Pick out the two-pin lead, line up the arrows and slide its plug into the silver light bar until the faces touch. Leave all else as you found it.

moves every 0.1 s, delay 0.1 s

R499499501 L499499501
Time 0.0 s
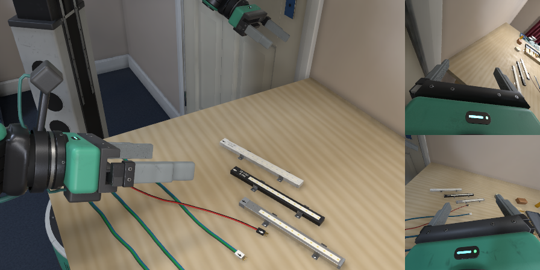C538 R490580342586534537549459423110e370552379 L551603482573539444447479417110e481581601

R500499502
R504499503501501499500
R512499504502502498500e504502497
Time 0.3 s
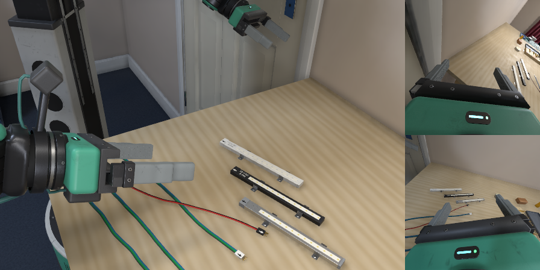C538 R490580342586534537549459423110e370552378 L551603482573539444447479417110e481581601

R520499504503504497500e506501494
R527499506505506497500e509502492
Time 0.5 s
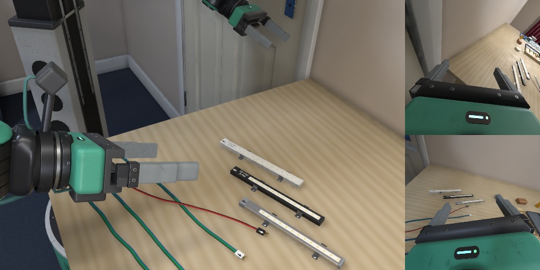C538 R493580342587532537548460422110e371553378 L551603482573539444447479417110e481581601

R533500508507508496500e511504492
R538501509508509496500e514505490
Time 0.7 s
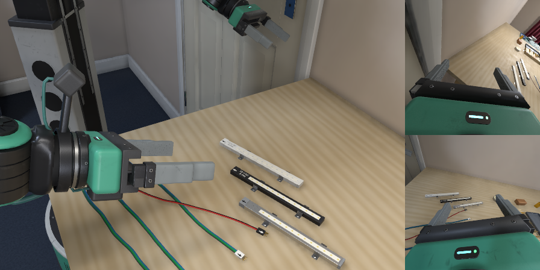C538 R500580343590528533542463417110e374554375 L551603482573539444447479417110e481581601

R541502510510511496500e516505489
R543504511511512497500e518504487
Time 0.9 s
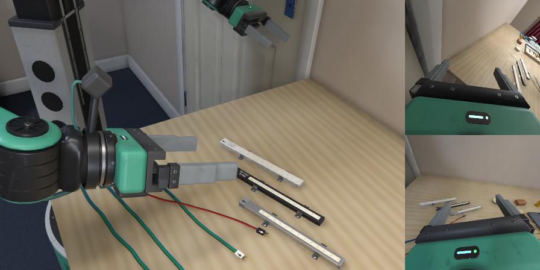C538 R506581345592524530537465414110e376555374 L551603482573539444447479417110e481581601

R542507512512514498500e519503486
R541509513513515500500e520502485
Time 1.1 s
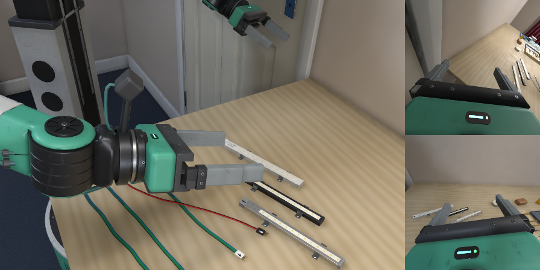C538 R516582347595520524529472408110e380556372 L551603482573539444447479417110e481581601

R537513514514516501500e522502485
R532517513514517503500e522500484
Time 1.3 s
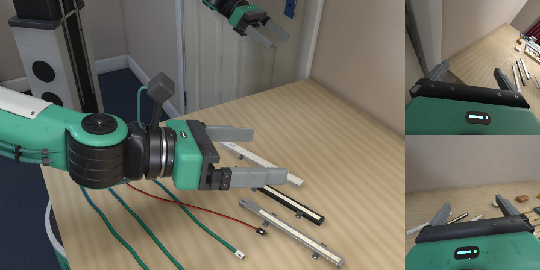C538 R527585350598517513516484403110e386556367 L551603482573539444448479417110e481581601

R526523512513518506500
R520527512512518507500
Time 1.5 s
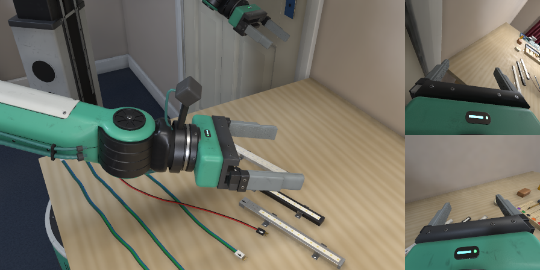C538 R533589352598519503504494400110e391556364 L551603482573539444448479417110e481581601

R512529511511518509500
R504531510509518511500
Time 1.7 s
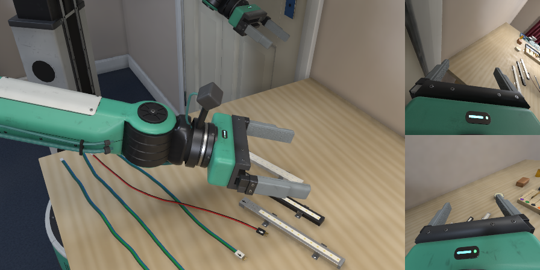C538 R537594354597523495494501400110e393556362 L551603482573539444448479417110e481581601

R496532507507517512500
R490533506506516512500e517495489
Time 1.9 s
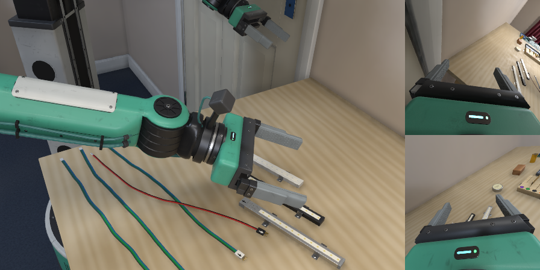C538 R538602356593533481478507403110e400555358 L551603482573539444448479417110e481581601

R485530504504515512500e516493488
R482526502502514511500e515492488
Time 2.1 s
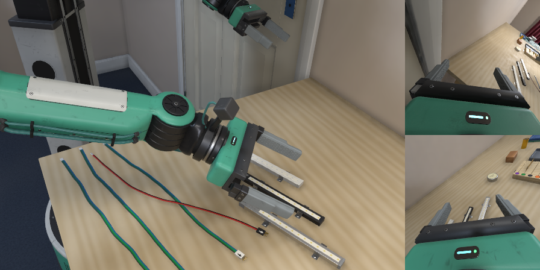C538 R536608357588540475469509405110e401554357 L551603482573539444447479417110e481581601

R480523501501513511500e514493489
R480519500500511510500e512494491
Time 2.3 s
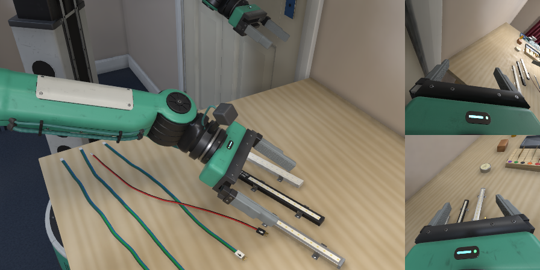C538 R533613357582547467458508409110e404553354 L551603482573539444448479417110e480581601

R481515500499509508500e509495493
R485510500499507506500e507496495
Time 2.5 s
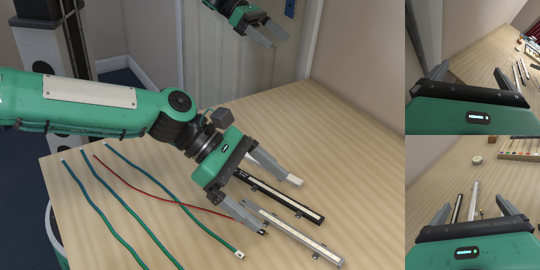C538 R529618357575553460450505413110e406551352 L551603482573539444448479417110e481581601

R489507500500505505500e505497497
R494503500e503498498
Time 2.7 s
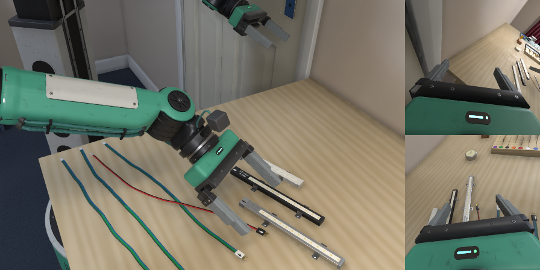C538 R525621357569556455445501417110e408550351 L551603482573539444447479417110e481581601

R497500500499501501500e501500499
hold
